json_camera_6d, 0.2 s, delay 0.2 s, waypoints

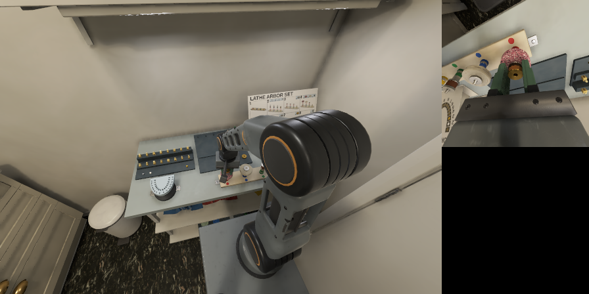R 27 104 664, 0 66 75, -100 0 0, 26. Base. Camera 664, 0 -67 -75
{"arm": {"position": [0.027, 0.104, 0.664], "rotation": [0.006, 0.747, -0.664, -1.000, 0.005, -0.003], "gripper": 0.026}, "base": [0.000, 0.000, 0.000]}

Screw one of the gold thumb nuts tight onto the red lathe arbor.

{"arm": {"position": [0.028, 0.104, 0.664], "rotation": [-0.779, 0.469, -0.416, -0.627, -0.581, 0.519], "gripper": 0.000}, "base": [0.000, 0.000, -0.001]}
